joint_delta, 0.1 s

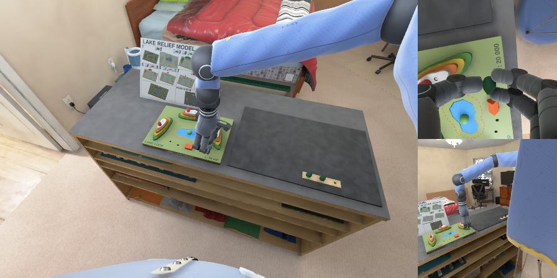R joints 98 9 -109 110 -71 2 29, 604 110 78, -1 -1 -100, -94 33 1, 9, tips 0 -17 158, 15 14 160, -15 14 160. Torso joints 768. Base. Camera 132 12 718, 61 13 -78, 20 -98 0

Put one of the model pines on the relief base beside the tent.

R484468492467514487514491t500501499i500498499m500499499 T497 B500500500
